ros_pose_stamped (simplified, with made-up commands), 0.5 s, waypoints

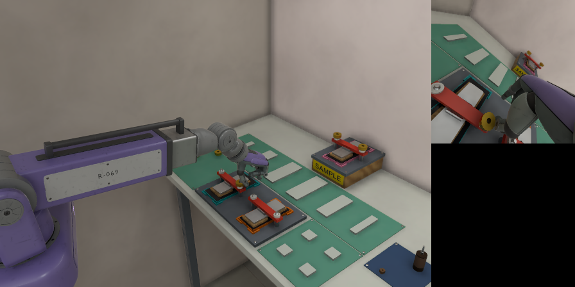R 665 184 64, 0 0 -100, 97 23 0, 19, tips 11 23 121, 15 78 123, 6 36 87, -9 31 78, -18 32 70. Base. Camera 274 -714 766, 26 83 -50, 94 -34 -7
pose: {position: {x: 0.6651, y: 0.1842, z: 0.0645}, orientation: {x: 0.619, y: 0.785, z: -0.001, w: 0.000}}
gripper: {position: 0.0189}
thumb: {thumb_x: 0.0111, thumb_y: 0.0232, thumb_z: 0.1208}
index: {index_x: 0.0154, index_y: 0.0779, index_z: 0.1233}
middle: {middle_x: 0.0061, middle_y: 0.0362, middle_z: 0.0867}
ring: {ring_x: -0.0088, ring_y: 0.0314, ring_z: 0.0785}
little: {little_x: -0.0179, little_y: 0.0324, little_z: 0.0700}
base: {forward: 0.0000, left: 0.0000, turn_left: 0.000}

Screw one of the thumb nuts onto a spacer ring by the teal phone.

pose: {position: {x: 0.6280, y: 0.1888, z: 0.0664}, orientation: {x: 0.615, y: 0.788, z: -0.001, w: 0.001}}
gripper: {position: 0.0250}
thumb: {thumb_x: 0.0151, thumb_y: 0.0172, thumb_z: 0.1217}
index: {index_x: 0.0154, index_y: 0.0779, index_z: 0.1230}
middle: {middle_x: 0.0061, middle_y: 0.0368, middle_z: 0.0870}
ring: {ring_x: -0.0083, ring_y: 0.0315, ring_z: 0.0778}
little: {little_x: -0.0176, little_y: 0.0327, little_z: 0.0709}
base: {forward: -0.0002, left: 0.0003, turn_left: 0.000}
